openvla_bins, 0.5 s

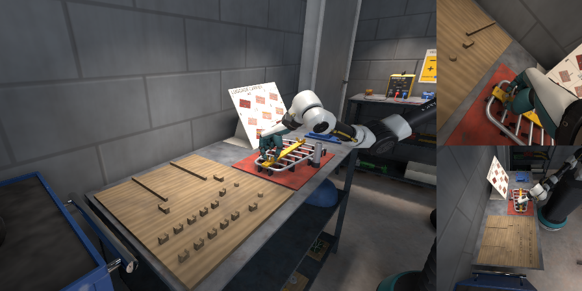R 185 41 806, 2 93 36, -78 -21 59, 10, tips 11 29 124, 16 64 126, 7 44 69, -10 41 62, -21 40 56. Base. Camera 393, -2 -93 -36

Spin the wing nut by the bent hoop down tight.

128 128 128 128 189 151 0 128 126 129 128 129 128 128 128 127 128 129 128 128 128 128 128 128 128
